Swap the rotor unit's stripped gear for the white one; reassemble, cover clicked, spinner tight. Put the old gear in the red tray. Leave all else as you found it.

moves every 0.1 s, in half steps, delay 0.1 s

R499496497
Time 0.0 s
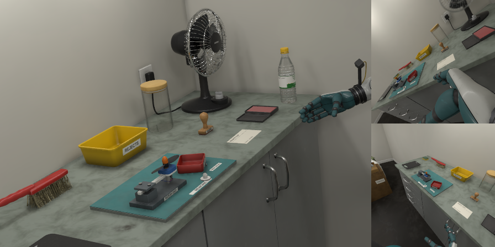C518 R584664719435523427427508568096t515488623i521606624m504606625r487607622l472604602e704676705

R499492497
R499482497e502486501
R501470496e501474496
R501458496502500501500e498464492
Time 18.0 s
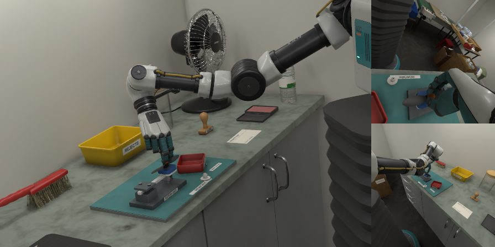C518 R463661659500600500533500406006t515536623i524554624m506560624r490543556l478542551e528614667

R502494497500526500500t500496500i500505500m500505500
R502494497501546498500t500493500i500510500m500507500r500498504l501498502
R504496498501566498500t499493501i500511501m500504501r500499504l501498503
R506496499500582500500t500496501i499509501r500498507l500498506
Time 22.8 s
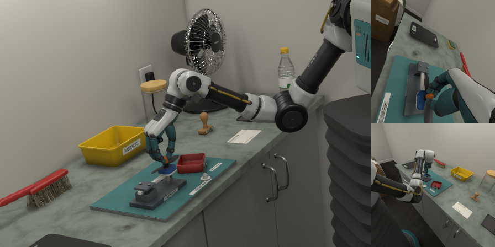C518 R462660659500600501419500442007t515534624i524556625m506557625r490542556l478542551e555642672

R504498501498402499500
R504498501498402499500t501516494i498492497m499491496
R504498501499404497500
R503498499499408497500t501517494i498491497
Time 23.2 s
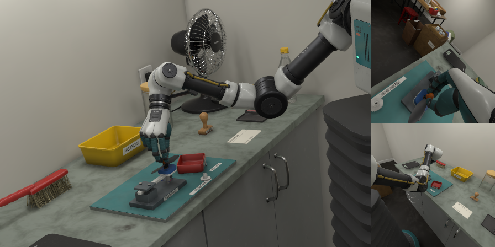C518 R462660659499600500479500402007t515535624i524557625m506557625r490542556l478542551e543631676

R503496499499422497500t501518494i498489496m500490495
R503496499500438500500
R504496501500462500500
hold
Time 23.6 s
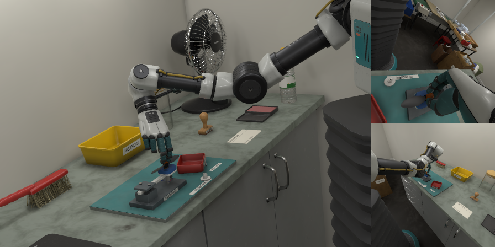C518 R462660658499600500531500405006t515535624i525556625m506556625r490542556l478542551e529616668

Rt501516495i497491497
hold
Rt501513496i498493498m500492497
Rt501505499i500497499m500497499
R506496499501502498500t500499500i501500500m500501500
R503496499501504498500t500497500i500502500m500503500
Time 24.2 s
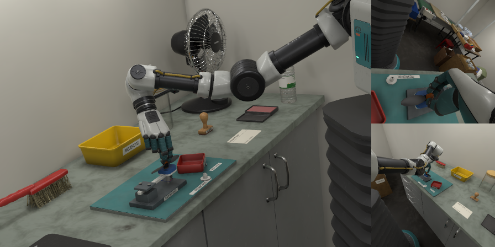C518 R462660659500600500534500406008t515534624i525557625m506557626r490542556l478542551e528614667

R501496498500506500500t500496500i500505500m500504500
R501494498500522500500t501492500i500509500m500509500r500500503l500499503
R504496498500542500500t500495500i500510499m500509499r500499504
R504496498500562500500i499506500m500505500r500498507l501498506
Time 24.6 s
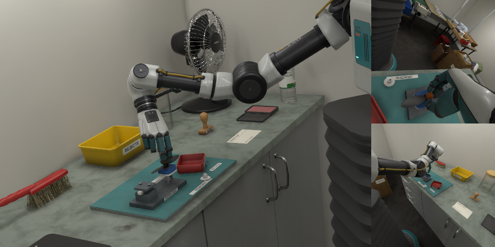C518 R462660659500600500522500402021t515528624i525564625m506564626r490542557l478541552e529616668

R504496498500580500500i499501500m500501500l500499503
R504496498500590500500r500500504l500500503
R505498496500596500500r500500502l500500502
R503496495500598500500r500500502
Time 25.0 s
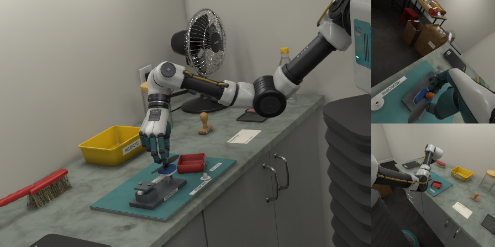C518 R462660659501600500462501407025t514527624i524567625m506567625r490541564l478540557e542631676

R501496496499598502500
R501498496499598502500r500500502l501500501
R502498497500600500500
R501498498503600499500
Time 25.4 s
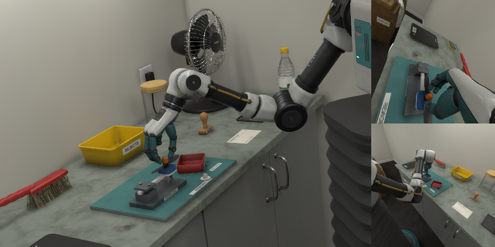C518 R462660659500600499409500458025t514527624i524566625m506567625r490541566l479540559e555642673

R501498498503600499500l500499501
R502498497501600498500
R502498497501600498500
R501498498502600497500
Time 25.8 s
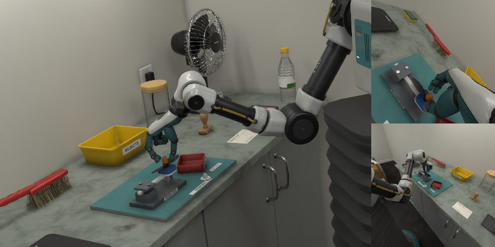C518 R462660659500600498405500531025t514527624i524566625m506567625r490541566l479539560e558646654

R501498498504598498500
R502498497503600499500
R502498497501600498500
R502496497501600498500
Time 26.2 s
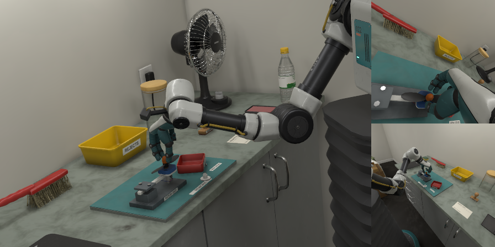C518 R462660659499600499452500588025t514527624i524566625m506567625r490541566l479539560e552641641

R502494497501598498500
R504494498501586498500
R503494499501568498500
R503496499500542500500
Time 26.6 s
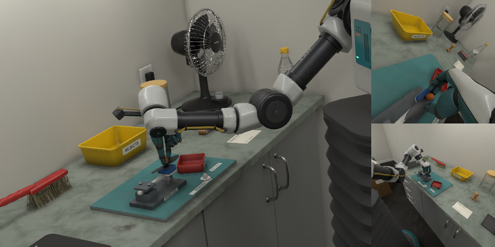C518 R462660659500600500518500598025t514527624i524566625m506567625r490541566l479539560e538627637

R503496499500518500500
R504496498
hold
hold
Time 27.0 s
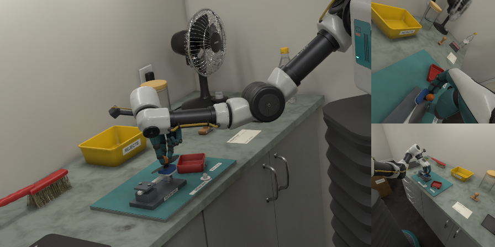C518 R462660659500600500531500595025t514527624i524566625m506567625r490541566l479539560e534622637

hold
R501498498500498500500t501507500i500493500m500493500
R501498498500496500500t501503500i500499500m500498500
Rt501512497i499494499m500494498r500500498l500501498
R504496498500496500500t500504500i500495500m500495500r499500500l500501500
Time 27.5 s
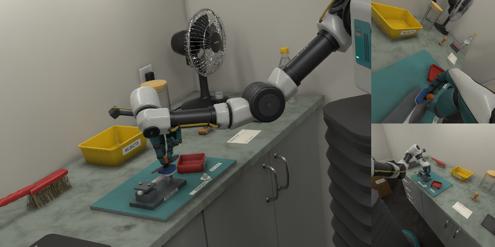C518 R462660659500600500529500596017t515531624i524563625m506563625r490541566l479539560e534622637

Rt500498500i500496500m500496500
R503496499500494500500i500496501m500497501r500500501l500500501
R503498499500476500500t500506498i499498499m500498499
R503498499499454502500t501519494i498493497m500493496r500500497l501500498
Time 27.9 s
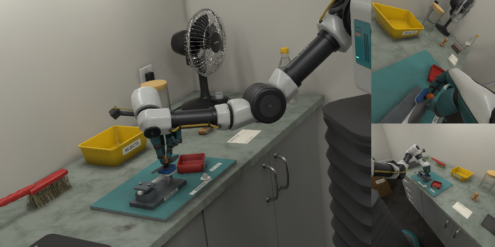C518 R462660658500600500526500596013t515531624i524559625m506559625r490541566l478540560e535623637

R504498498499430502500t503528490i498489495m499489494r500500497
R503496499500412500500t502526490i498488495r500500497l501500497
R503496499502402501500m499489495r500500497
R503496502502400501500r500500497l501500498
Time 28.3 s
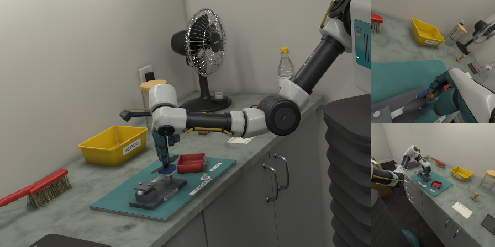C518 R462660658500600499477501597006t517536623i523557624m506558624r490541564l479540557e545634638

R503496502502402501500r500500497l500500498
R502496501502400501500t500523490r500500497l500500498
R502496501500400500500
R502496501499400502500t499522491i498490496m500490495r500501497l500501498
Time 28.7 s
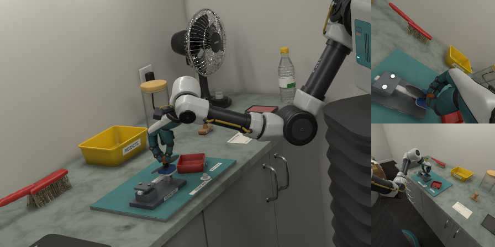C518 R462660658501600500417500556006t517536624i523557624m505557624r490540560l479540555e556644645

R501496503499402502500
R502496501500402500500t499521491m500491495r500501498l500501498
R500496500500400500500t498520492r500501498l500501498
R500496500498400499500i499490496
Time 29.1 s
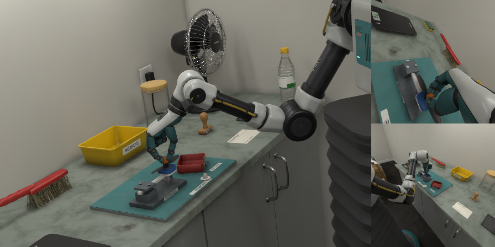C518 R462660658500600501401500485006t517536624i523557625m506557624r490541558l478541553e557646663

R500496500498400499500r499501499l500501499
R500496500497400501500
R500496500497402501500
R498496499498402499500
